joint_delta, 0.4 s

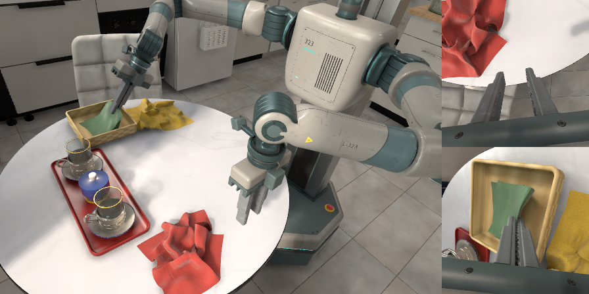R joints 90 67 -97 113 -123 64 -29, 672 -417 792, 57 -5 -82, -82 8 -57, 2. L joints 96 34 -88 85 94 -96 -39, 680 208 868, 0 0 -100, -100 0 0, 36. Torso joints 535. Camera 1058 428 1409, -58 -50 -64, -72 69 11

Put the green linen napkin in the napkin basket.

R504493500489525509486498
